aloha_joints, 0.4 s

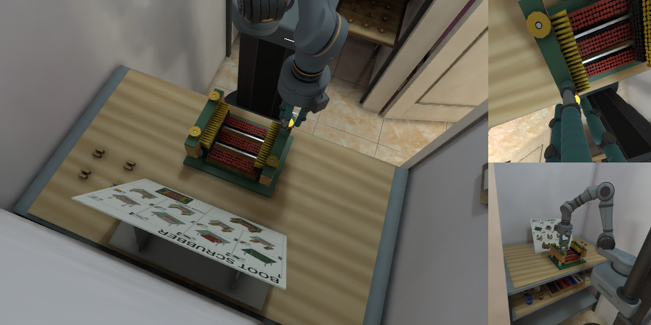R joints -8 -30 9 122 -15 58 1, 434 192 152, 0 0 -100, 37 -93 0, 36. Torso joints 759. Base. Camera 887 208 838, -40 -11 -91, -37 93 5
[-0.136, -0.530, 0.156, 2.131, -0.270, 1.005, 0.015, 0.28, 0.759, 0.000, 0.000, 0.000]

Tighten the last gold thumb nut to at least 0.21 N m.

[-0.040, -0.673, 0.187, 2.086, -0.282, 1.027, -0.773, 0.28, 0.759, 0.000, 0.000, 0.000]
